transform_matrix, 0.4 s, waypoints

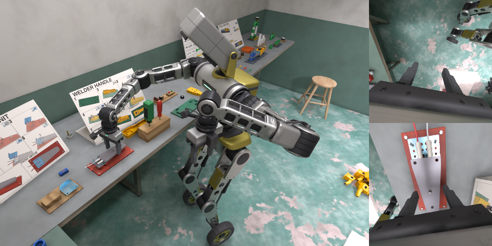R 556 -117 52, -1 -1 -100, 53 -85 0, 62. L 341 330 318, 0 0 -100, -99 -16 1, 60. Base. Camera 693 806 883, -40 -70 -59, -88 46 6
right matrix: 0.846 0.533 -0.006 0.556 0.533 -0.846 -0.008 -0.117 -0.009 0.003 -1.000 0.052; gripper: 0.062
left matrix: 0.159 -0.987 -0.005 0.341 -0.987 -0.159 -0.004 0.330 0.003 0.005 -1.000 0.318; gripper: 0.060
base: 0.000 0.000 0.000

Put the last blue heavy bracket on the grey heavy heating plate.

right matrix: 0.964 0.265 -0.009 0.484 0.265 -0.964 -0.002 -0.188 -0.009 0.000 -1.000 0.165
left matrix: 0.159 -0.987 -0.004 0.340 -0.987 -0.159 -0.004 0.330 0.003 0.005 -1.000 0.318
